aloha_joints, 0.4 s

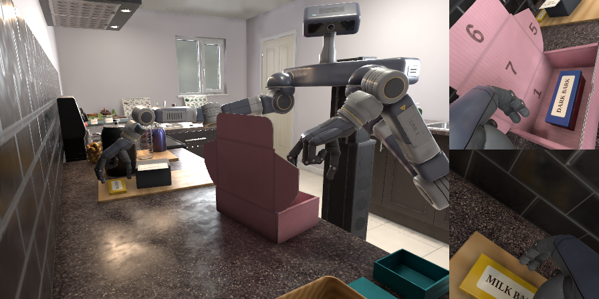R joints 16 82 -66 25 58 -57 14, 772 -241 51, 0 3 -100, 100 -8 0, 69, tips 15 4 125, 24 88 126, 7 88 125, -10 40 66, -21 40 59. L joints 76 58 -44 113 83 -101 -15, 401 308 150, 6 -6 -100, -81 58 -8, 62, tips 15 -8 124, 24 -85 125, 6 -85 125, -10 -40 66, -21 -39 59. Torso joints 574. Base. Camera 880 769 350, -46 -86 -22, -88 48 -2
[1.335, 1.006, -0.764, 1.974, 1.455, -1.759, -0.263, 0.65, 0.015, -0.008, 0.124, 0.024, -0.085, 0.125, 0.006, -0.085, 0.125, -0.010, -0.040, 0.066, -0.021, -0.039, 0.059, 0.278, 1.434, -1.146, 0.443, 1.011, -0.987, 0.251, 0.72, 0.015, 0.004, 0.125, 0.024, 0.088, 0.126, 0.007, 0.088, 0.125, -0.010, 0.040, 0.066, -0.021, 0.040, 0.059, 0.574, 0.000, 0.000, 0.000]

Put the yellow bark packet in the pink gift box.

[1.336, 1.005, -0.765, 1.973, 1.454, -1.759, -0.265, 0.64, 0.014, -0.008, 0.124, 0.024, -0.086, 0.125, 0.006, -0.085, 0.125, -0.010, -0.040, 0.066, -0.021, -0.039, 0.059, 0.271, 1.387, -1.144, 0.427, 0.992, -0.934, 0.248, 0.72, 0.015, 0.004, 0.125, 0.024, 0.089, 0.126, 0.007, 0.089, 0.125, -0.010, 0.040, 0.065, -0.021, 0.040, 0.059, 0.574, 0.000, 0.000, 0.000]
